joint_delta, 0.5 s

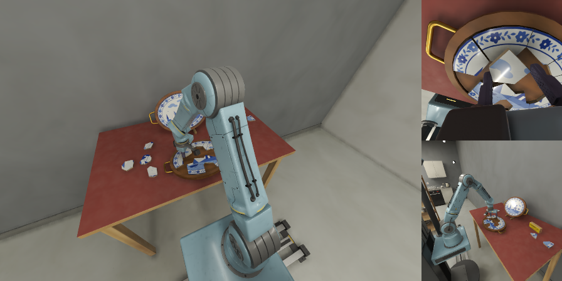R joints -3 29 10 114 -19 40 -36, 513 90 56, 4 2 -100, 69 -72 2, 61. Torso joints 474. Base. Camera 15 152 626, 66 -29 -69, -40 -92 0

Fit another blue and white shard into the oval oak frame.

R543521502477479532424498 B500500500
